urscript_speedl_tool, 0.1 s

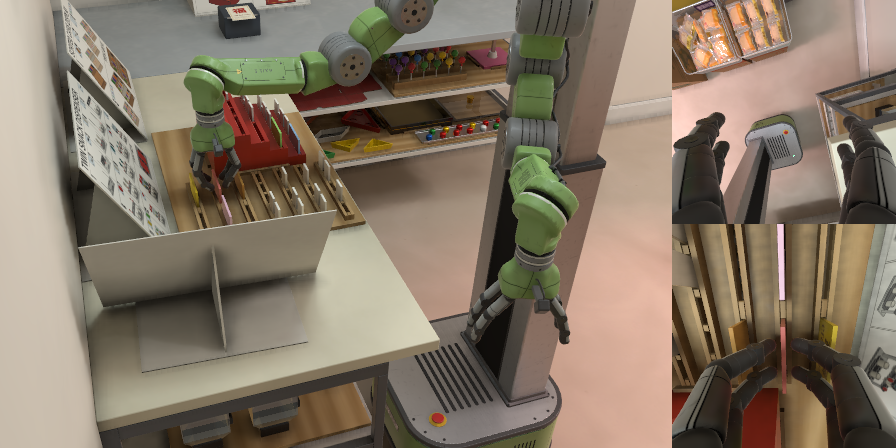R -255 950 1440, 0 100 0, -95 0 -32, 16, tips 18 -16 147, 18 16 147, -18 16 147, -18 -16 147. L 320 901 924, 0 100 0, -100 0 1, 126, tips 18 74 147, 18 -74 147, -18 -74 147, -18 74 147. Base. Camera 1872, 1 60 80, 100 -2 0

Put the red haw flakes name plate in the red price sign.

speedl(in_tool([-0.001, -0.006, 0.014, 0.00, 0.00, 0.00]), a=5) # right
rq_move(223) # right
set_thumb([0.000, 0.000, 0.000]) # right
set_index([0.000, 0.000, 0.000]) # right
set_middle([0.000, 0.000, 0.000]) # right
set_ring([0.000, 0.000, 0.000]) # right
speedl(in_tool([0.000, 0.000, 0.000, 0.00, 0.00, 0.00]), a=5) # left
rq_move(0) # left
set_thumb([0.000, 0.000, 0.000]) # left
set_index([0.000, 0.000, 0.000]) # left
set_middle([0.000, 0.000, 0.000]) # left
set_ring([0.000, 0.000, 0.000]) # left
set_base([0.000, 0.000, 0.00])
